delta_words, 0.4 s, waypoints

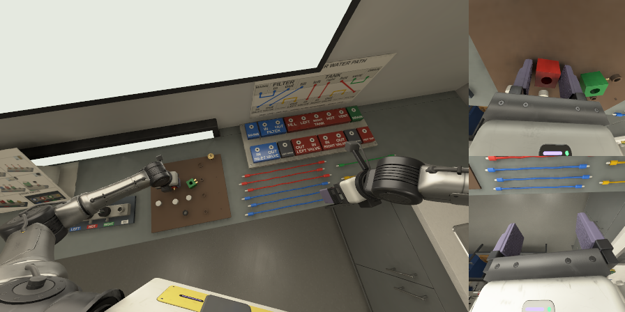R 307 505 93, -4 100 8, 94 1 33, 94. L -287 805 175, 0 100 0, 99 0 17, 48. Base. Head 12 69. Camera 837, 0 93 36, 100 0 0

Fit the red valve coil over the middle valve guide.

R right 0 L up 1 close 40 B500500500
